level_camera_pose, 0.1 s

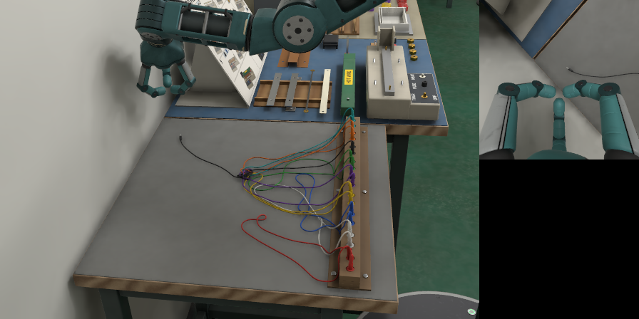R -189 554 1155, -3 97 24, 12 24 -96, 13, tips 0 -15 136, 13 8 136, -13 7 136. Base. Camera 677, -3 54 84, 100 6 0
R453639539497597524512524404013t500500500i500500500m500500500 B500500500

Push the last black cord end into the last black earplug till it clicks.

R453643539497597524512524404014
